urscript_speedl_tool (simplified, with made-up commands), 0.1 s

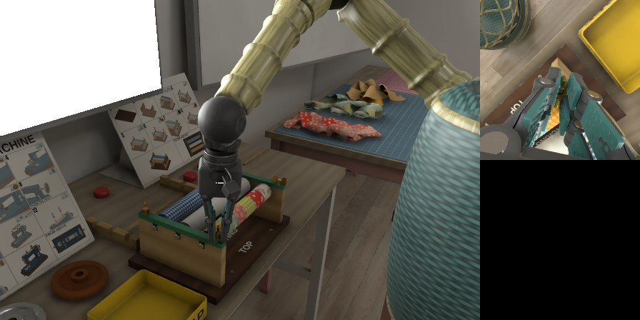R -22 493 753, 0 100 0, -100 0 -3, 11. Base. Camera 1394, 2 41 91, 100 -4 0

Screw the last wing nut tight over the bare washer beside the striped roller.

speedl(in_tool([-0.007, -0.007, 0.001, 0.00, 0.01, 2.05]), a=5)
rq_move(238)
set_base([0.000, 0.000, 0.00])
